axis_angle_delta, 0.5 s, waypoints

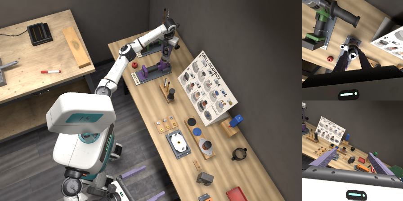R 401 -149 464, 70 61 -37, 71 -64 28, 128. L 324 730 205, 1 0 -100, 94 -33 0, 41. Base. Camera 382 -279 1506, -6 43 -90, 98 21 4

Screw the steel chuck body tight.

right position: 0.0 0.0 0.0
left position: 0.0 0.0 0.0; rotation: 0.00 0.00 -1.00 62.4; gripper: 2.6
base: 0.0 0.0 0.0
